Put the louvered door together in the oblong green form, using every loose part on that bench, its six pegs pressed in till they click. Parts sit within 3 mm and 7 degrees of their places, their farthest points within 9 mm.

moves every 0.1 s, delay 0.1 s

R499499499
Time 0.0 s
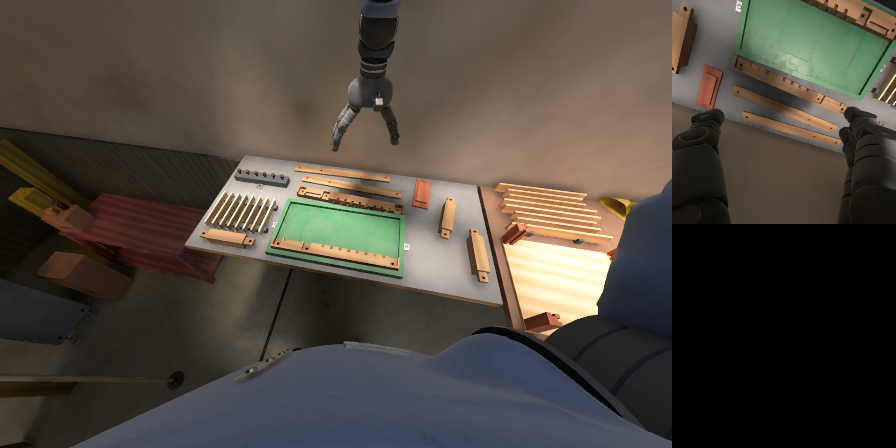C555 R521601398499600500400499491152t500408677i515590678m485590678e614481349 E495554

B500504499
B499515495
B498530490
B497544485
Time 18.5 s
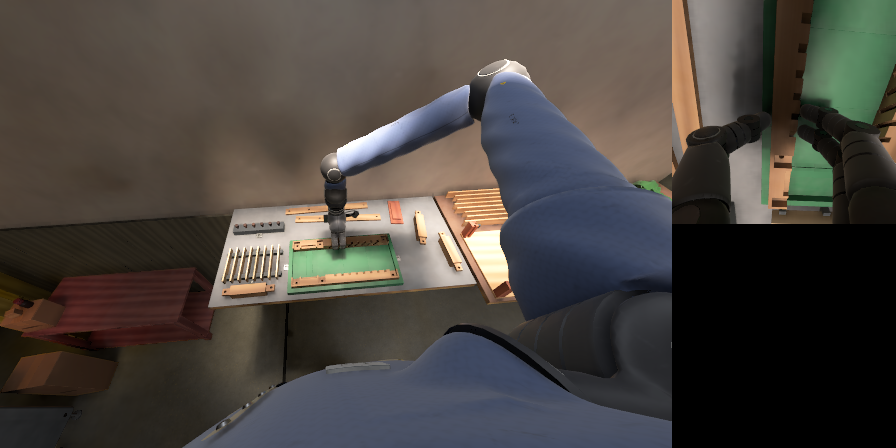C551 R501696390502600500511499401036t500471676i515530678m485530678e589550385 E485550

R499492499t500497501m500501500
R500496499
Rt500498500m500501500
Rt500499500
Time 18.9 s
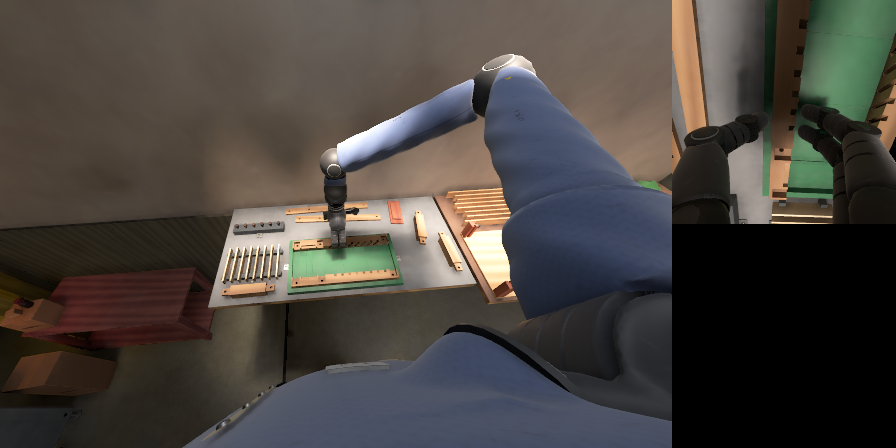C551 R501693390502600500511499401040t500468676i515531678m485531678e590548385 E485550

R499497499500499500500t500504500i500496500m500496500
R495489497500495500500t500511500i500489500m500488500e498493500
R489482495501490500500t500511500i500489500e492486502
R475484489501481500500t500504500i500497500m500497500e477486505
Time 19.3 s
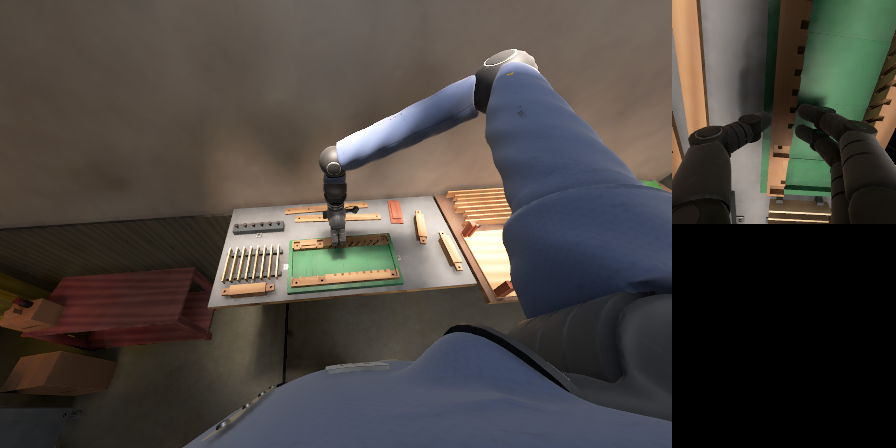C551 R500689389502600500515500401027t500475676i515525678m485524678e589545385 E485550

R461492485501473500500t500506498i500495498m500495498
R454501481500468500500t500503500i500497500m500497500
R452499483501467501500t500503501i500496501m500496501
R454499482501467501500m500498501e458496505
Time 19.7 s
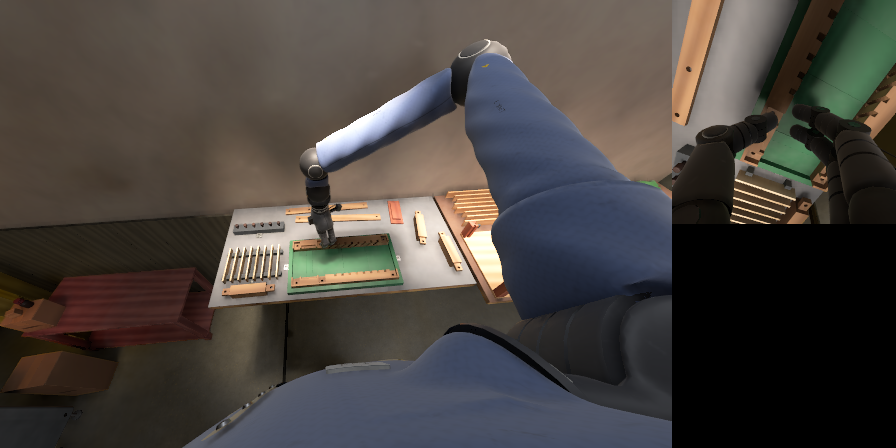C551 R485688384501600501552501415016t500481676i515519677m485519678e576542388 E485550

R454499481500467502500t500506498i500496498m500495498e456496503
R454498481500467502500t500515494i500489496m500489496
R453499481500467502500t500499500i500499500m500500501
R453499482501467501500i500503502m500504502
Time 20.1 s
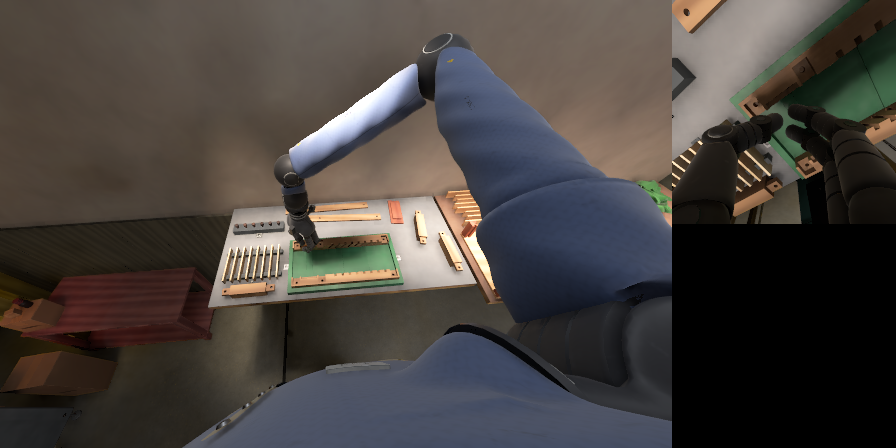C551 R466687376498600502586502448000t500490673i515512676m485511676e557540389 E485550

R454500483500468501500t500492503e455496497
R456501483500469502500
R462504485500472502500
R474510489500479501500
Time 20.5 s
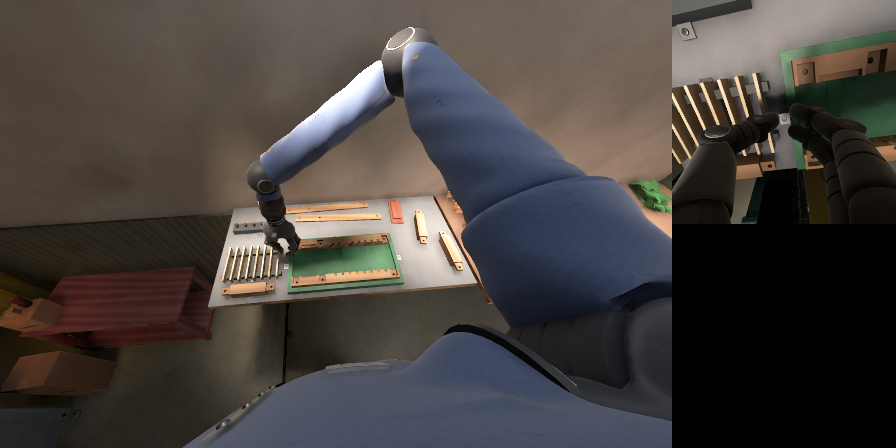C551 R447688370496600501600504492012t500482676i515517678m485517678e538538388 E485550

R487513494500487501500
R495510497500494501500
hold
hold
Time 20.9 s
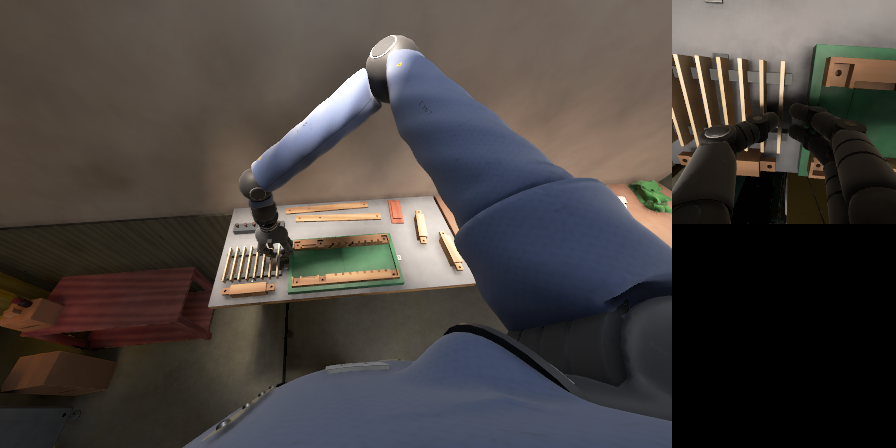C551 R442692368495600501599505509012t500482676i515517678m485517678e531540387 E485550

R499498499500500500500
hold
hold
R497503498
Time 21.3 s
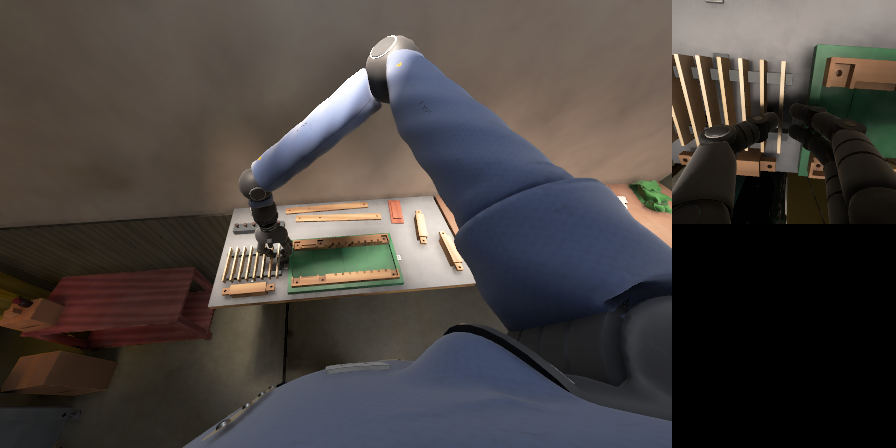C551 R442692368495600500599505509012t500482676i515517678m485517678e530540387 E485550

R496507498500500501500
R497509498
R498509499
R499510499
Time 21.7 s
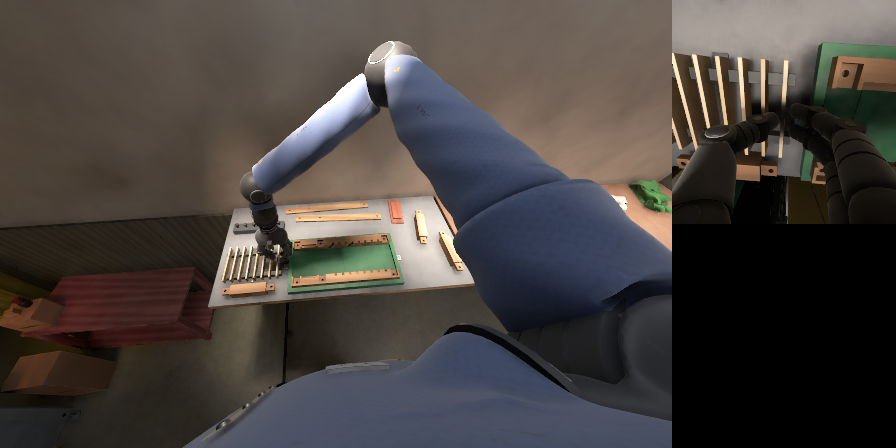C551 R441695368494600500599506509012t500482676i515517678m485517678e530543387 E485550

R499509498
R499504498
hold
hold
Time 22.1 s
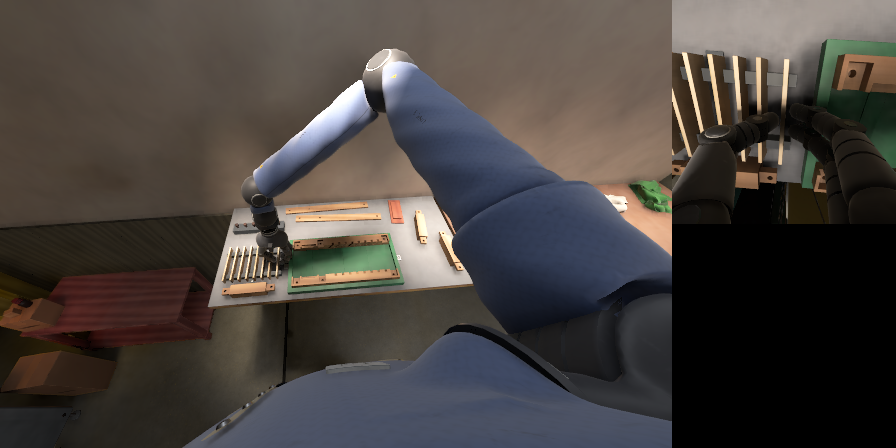C551 R441698367494600500599506509012t500482676i515517678m485517678e529546387 E485550

R500499499t500503500i500497500m500496500
Rt500504500i500495500m500495500
Rt500504500i500495500m500495500
Rt500504500i500495500m500495500
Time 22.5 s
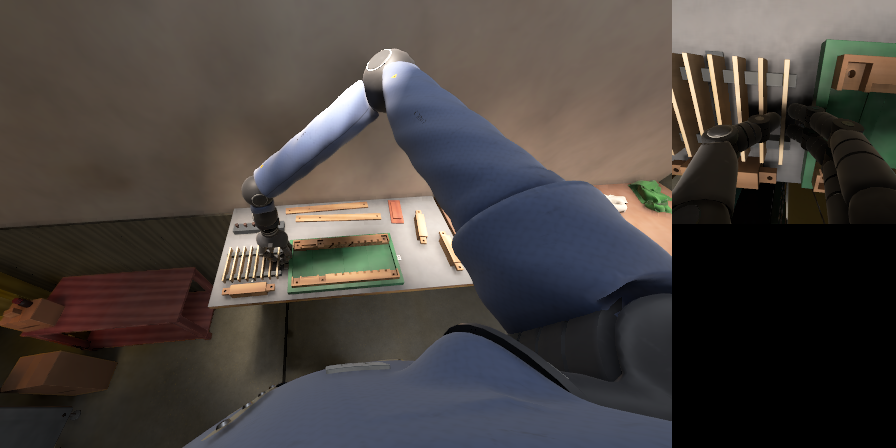C551 R441698368494600500599506509006t500485676i515514678m485513678e529546387 E485550

Rt500499500i500495500m500494500
Rt500503499i500497499m500497499
Rt500513494i500491495m500491495
Rt500523489i500486493m500486493
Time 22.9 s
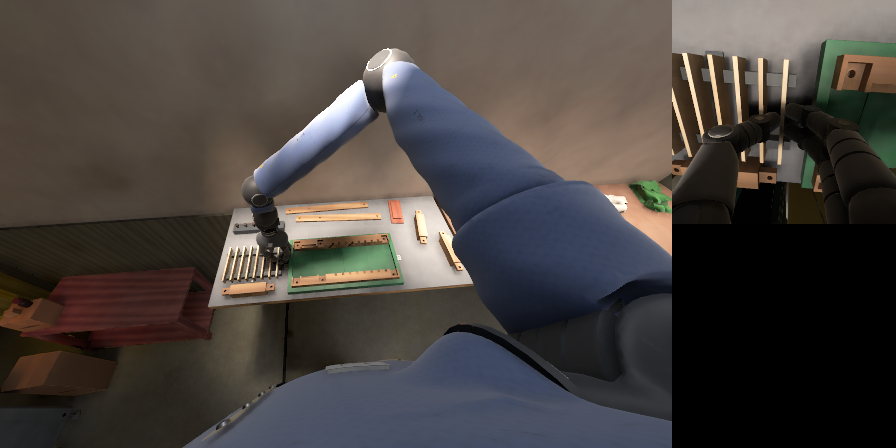C551 R441698368494600500599506509003t500485677i515510678m485510678e529546387 E485550

R499498499t500524487i500483491m500483491
R499490499i500483492
R501480499t500523488m500482492
R510474499499500503500e521481502
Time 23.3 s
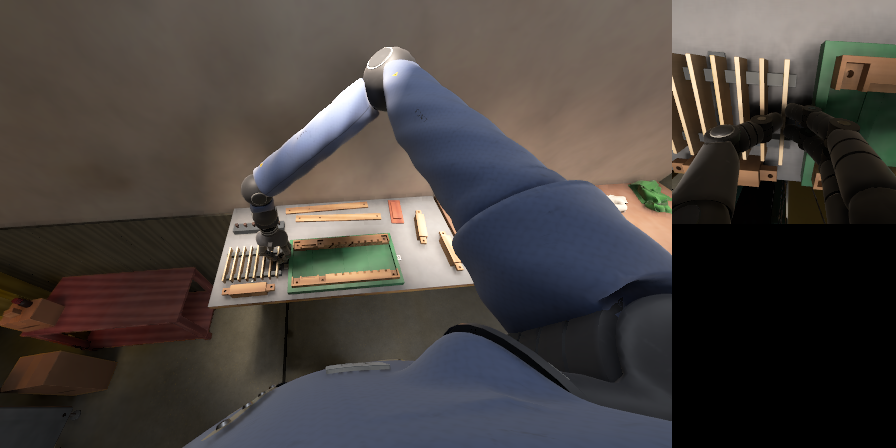C551 R441696368494600500599506509000t500487676i515510677m485510677e530545387 E485550

R522475498499500506500e540482504
R535483499499500509500e558484505
R544493499498500510500e572494504
R547498500498500511500e581503501
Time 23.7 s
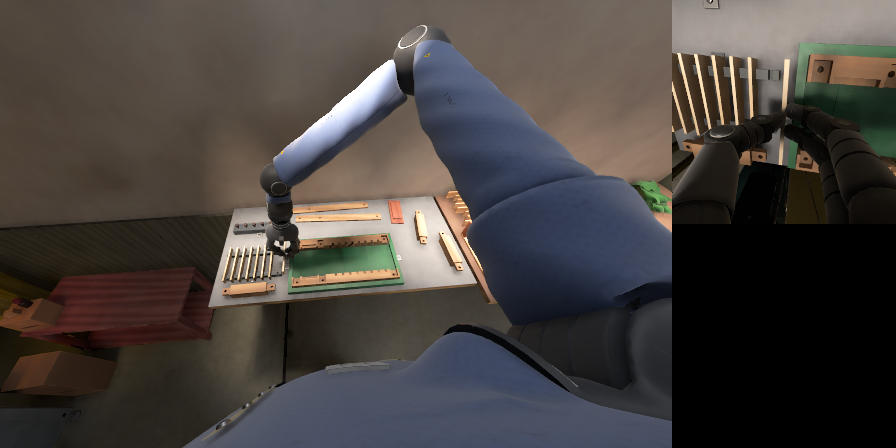C551 R452688368485599499598515509000t500487676i515510677m485510678e545537389 E485550

R547500500498499512500e585510496
R545498500498499512500
R545499499498500511500
R545498498498500511500
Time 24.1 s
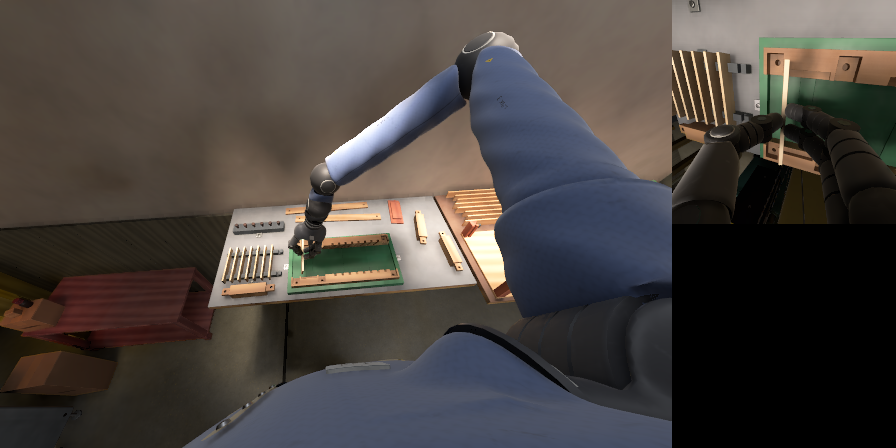C551 R470688368469595497594531509000t500487676i515510677m485510678e577539387 E485550

R545499498498499511500e583513475
R545499499498499511500e580513470
R545499500498499512500e578512465
R547500499497500512500
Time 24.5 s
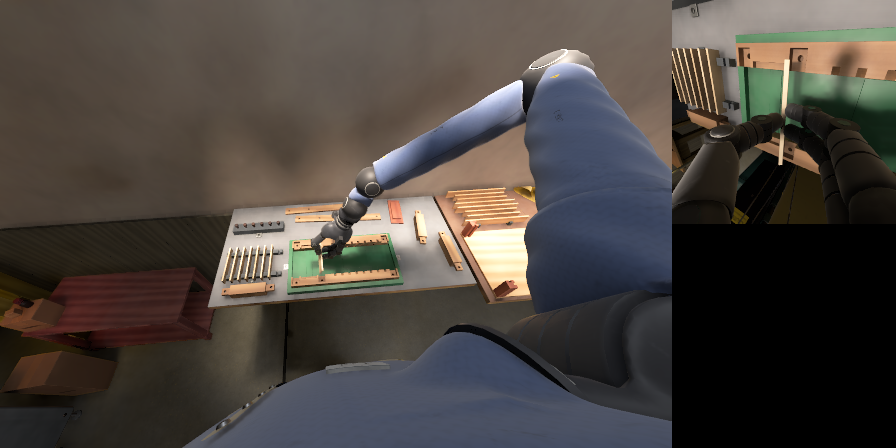C551 R489687368454589494588546509000t500487676i515510677m485510678e611544378 E485550

R540503499498500510500
R527509499499500507500e544525471
R512510500499500504500
hold
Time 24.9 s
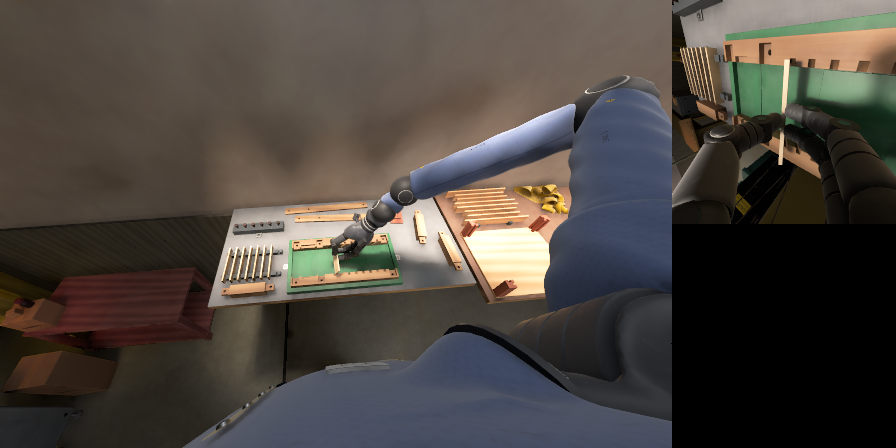C551 R502690368443582493582557508000t500487676i515510677m485510678e635551364 E485550

R499500499e505506496
hold
hold
hold
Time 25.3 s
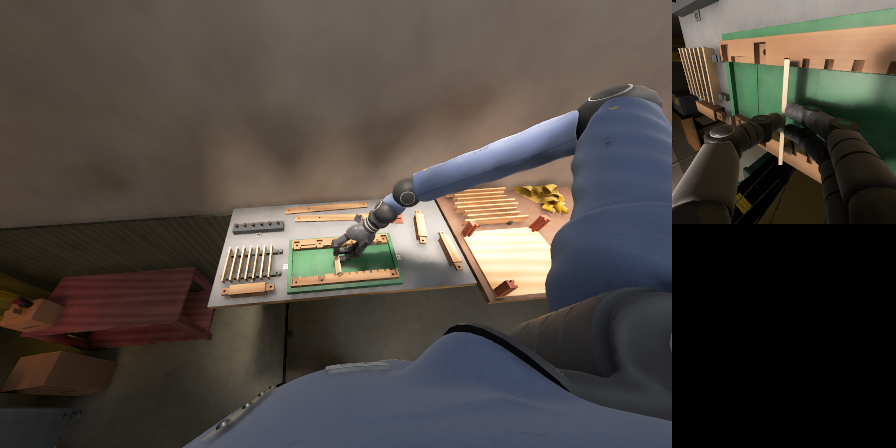C551 R503690368443582492581558507000t500487676i515510677m485510678e639554361 E485550

R500500499500500502500e508506494
R500501499500500506500e518518485
R501502499499500508500e521525481
R500502499e515520486
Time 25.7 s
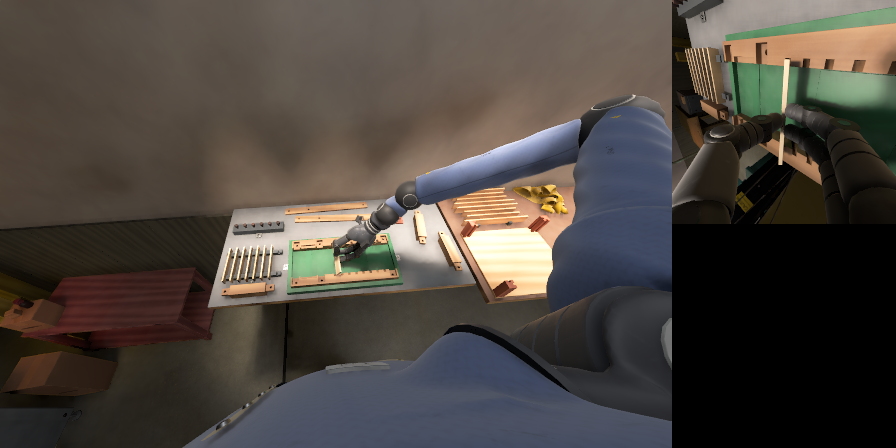C551 R504692368439579492578562507000t500487676i515510677m485510678e641557359 E485550

R498501499e505513494
R496501499499500500500e502510497
R497502500e502510497
R498501502499500500500e501504499
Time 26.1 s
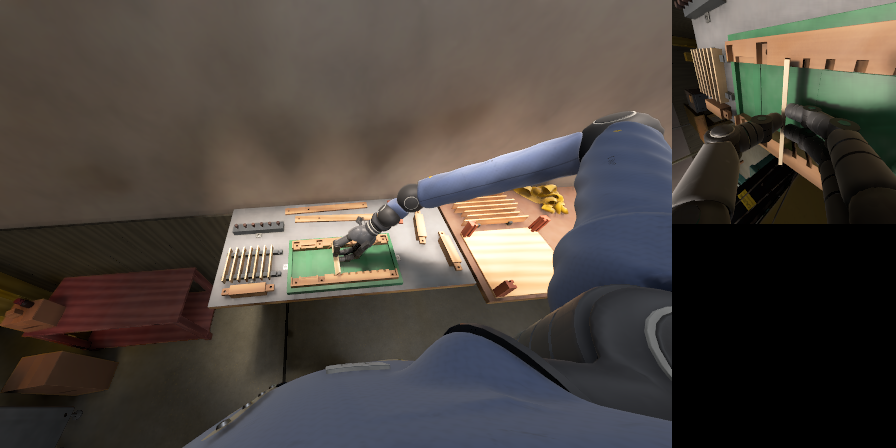C551 R503693368437577490577564506000t500487676i515510677m485510678e644564356 E485550

R498501502e499501501
R498500501501501500500e501502499
R498501499e502504498
R498501498502500500500e500504499
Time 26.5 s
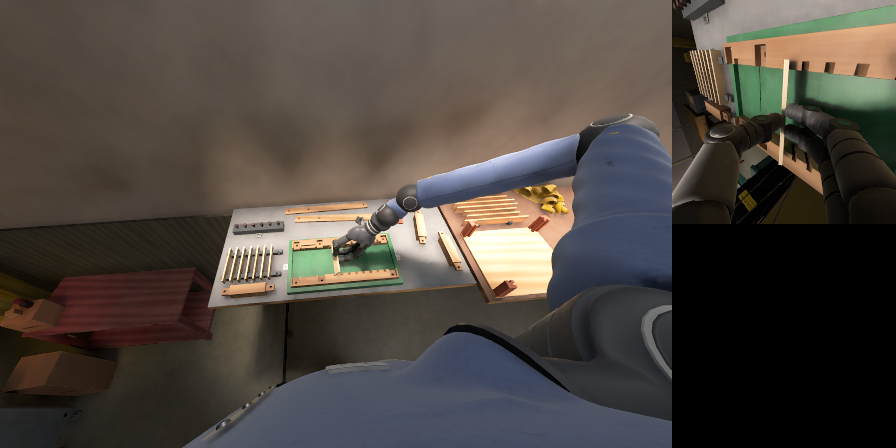C551 R502694369437577491577564506000t500487676i515510677m485510678e644565356 E485550

R498502498502500500500e500501500
R497503497e500502500
R496503497501501500500
R496503497
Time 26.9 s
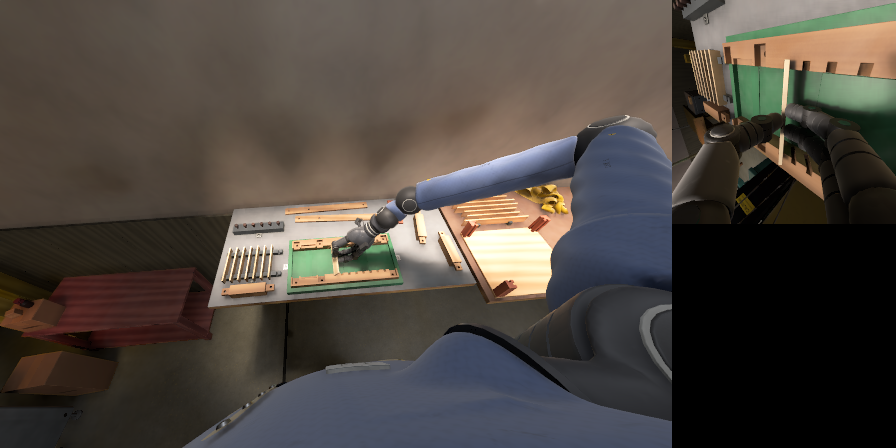C551 R502695369436577492577564507000t500487676i515510677m485510678e644566356 E485550

R496503497501501500500
R495503498
R495503498501500500500
R495503498501500500500
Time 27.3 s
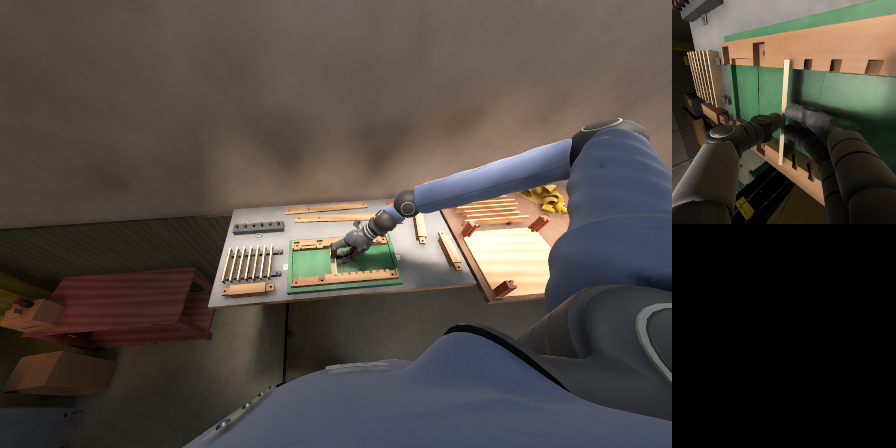C551 R500697368436577494577564507000t500487676i515510677m485510678e643568357 E485550

R495503498501501500500
R495503498
R496504498
R496503499
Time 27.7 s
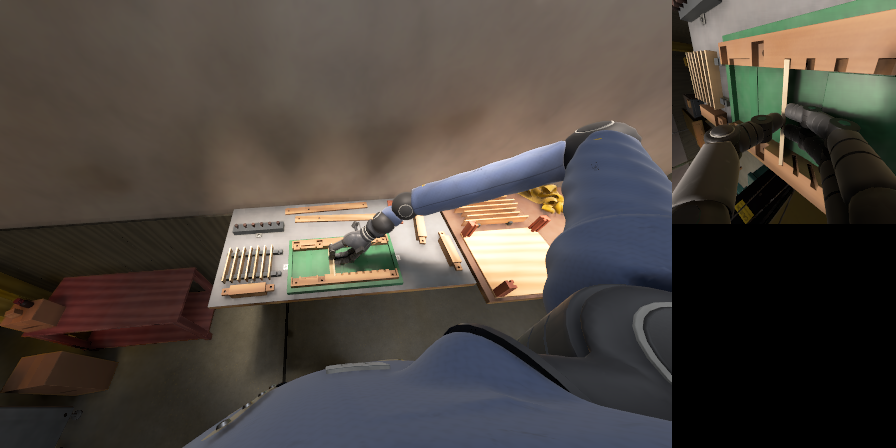C551 R498699368436577495577564507000t500487676i515510677m485510678e641569358 E485550

R497502499
hold
hold
R499499499t500518491i500486494m500485493
Rt500507497i500495498m500494498
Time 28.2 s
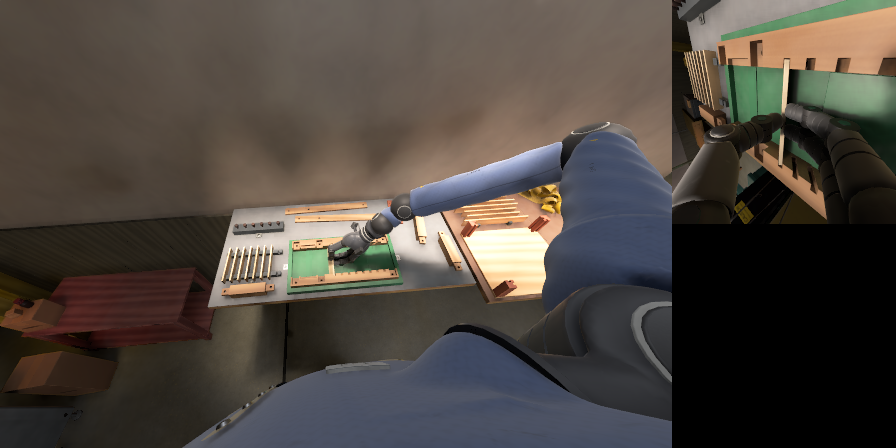C551 R498699368436577495577564507000t500487676i515510677m485510678e641570358 E485550

Rt500499500i500501500m500501500
R499498499t500498500i500502500m500502500
R501497499t500497500i500503500m500503500
R503494499
R508489500m500502500
R509484500i500503500m500503500
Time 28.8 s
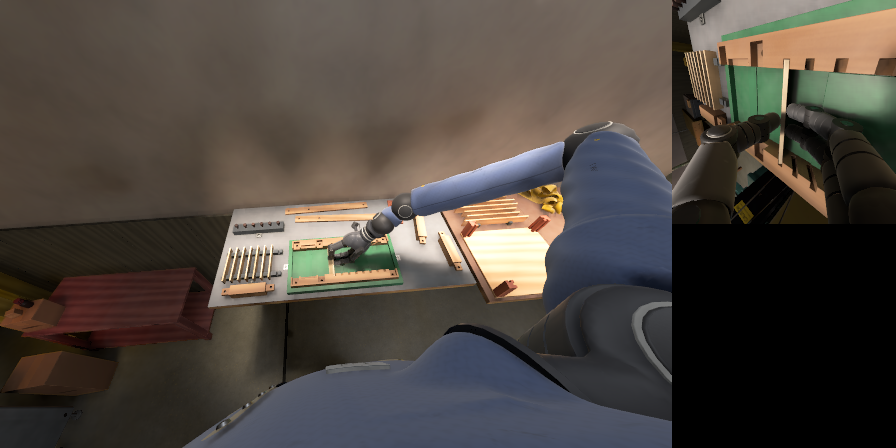C551 R499699368436577495577564507007t500484676i515513678m485513678e642570357 E485550

R502480499501500498500m500503500
R489478498501500495500t500499500e490486510
R470484499501500491500t500499501e466485529
R454493498501499488500t500499501e445497540
